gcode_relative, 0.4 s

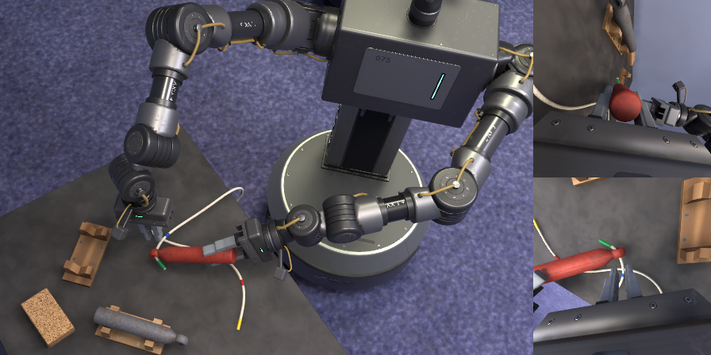R 592 -478 88, 8 18 -98, 1 -98 -18, 13. L 616 -343 99, 37 -86 -34, -2 -37 93, 35. Camera 1231 -226 1524, -50 -2 -86, -19 98 8

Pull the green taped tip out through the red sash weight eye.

T1 G91 G1 X16.6 Y5.1 Z-1.6 A4.6 B0.2 C-2.1 S30.7
T2 G91 G1 X0.0 Y0.0 Z0.0 A0.0 B0.0 C0.0 S0.1
